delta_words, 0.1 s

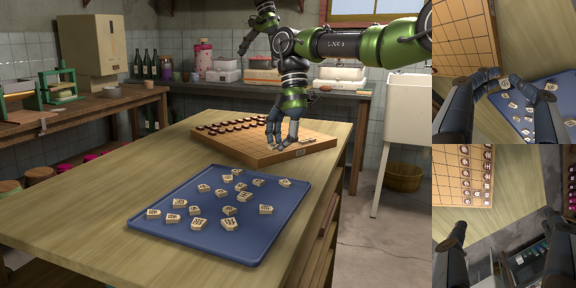R 147 100 1285, -21 96 16, -69 -26 67, 126, tips 0 -75 146, 12 74 147, -12 74 147. L 154 274 847, -20 95 24, 34 30 -89, 14, tips 0 16 145, 12 -14 146, -12 -16 146. Base. Camera 349, 0 31 95, 100 1 0

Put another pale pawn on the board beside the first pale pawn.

R right 0 L right 15 down 1 away 46 tipnear 3 cw 26 close 14t500498499i500500500m500504499 B500500500
